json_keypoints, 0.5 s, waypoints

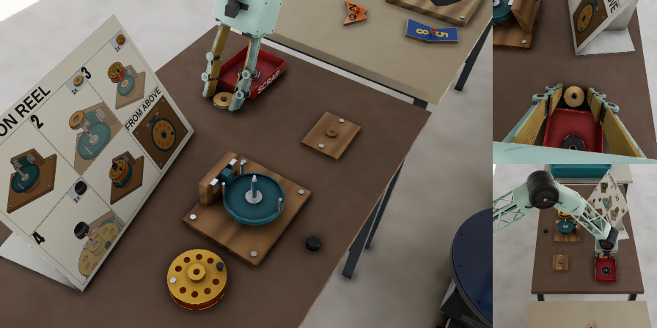R 399 -877 29, 44 -3 -90, -5 -100 0, 66. Camera 1066 -364 760, -54 -36 -76, -56 83 1
{"arm": {"points": [346.5, -873.9, 136.9, 401.4, -834.0, 28.9, 397.1, -920.0, 29.3]}}

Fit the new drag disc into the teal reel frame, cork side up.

{"arm": {"points": [346.4, -873.5, 136.9, 400.1, -853.8, 28.9, 397.8, -899.9, 29.2]}}
